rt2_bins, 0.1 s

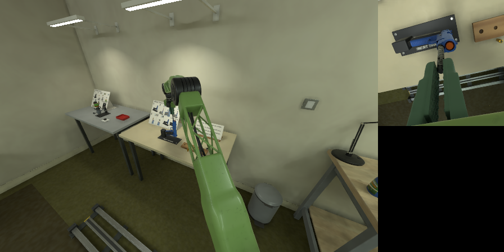R 1080 66 293, 8 -8 -99, -67 -74 1, 9. Base. Head -14 29. Camera 28 173 761, 85 -21 -49, -24 -97 0

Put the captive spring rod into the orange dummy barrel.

0 128 128 127 128 127 128 255 128 128 128 128 128
